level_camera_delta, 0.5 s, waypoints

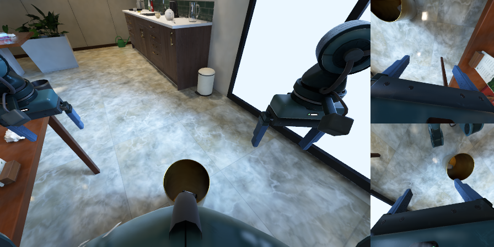R 233 263 215, 1 100 -1, -100 1 8, 106. L -376 288 281, -6 99 14, -91 1 -41, 109. Base. Head 0 43. Camera 1178, 0 68 73, 100 0 0

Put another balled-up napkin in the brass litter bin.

R500500500 L312517554512475508501 B500500500 E499499
